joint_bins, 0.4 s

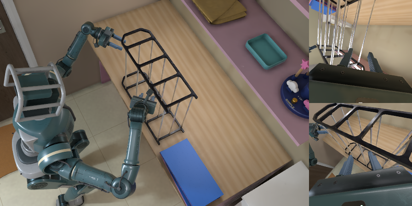R joints 104 46 -71 103 -81 63 10, 510 -79 397, 49 64 -60, 79 -61 0, 45. L joints 28 34 23 105 82 -81 -29, 525 341 289, 74 -63 -23, 64 77 -3, 45. Torso joints 309. Base. Camera 153 -778 1728, 25 43 -87, 93 -36 8

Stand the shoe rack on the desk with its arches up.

106 143 111 152 108 98 129 104 102 90 129 103 149 145 52 105 128 128 128 128
